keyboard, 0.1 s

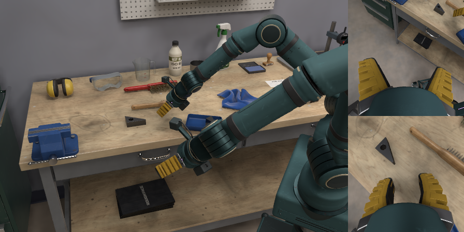R -33 708 1193, -54 79 29, 44 -2 90, 51. L 11 572 686, -46 74 49, 73 0 69, 87. Camera 787, 0 53 85, 100 -1 0

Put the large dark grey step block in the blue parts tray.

R> a19 f1 s1 q4 x1
